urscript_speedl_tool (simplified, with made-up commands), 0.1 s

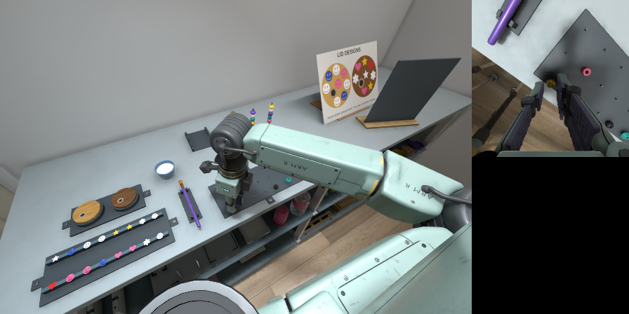R -8 481 295, 0 100 0, 37 0 93, 20. Base. Head -28 45. Camera 524, 0 71 71, 100 0 0

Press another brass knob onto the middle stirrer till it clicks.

speedl(in_tool([-0.004, 0.001, 0.030, 0.00, 0.00, 0.00]), a=5)
rq_move(212)
set_base([0.000, 0.000, 0.00])
set_head([0.00, 0.00])
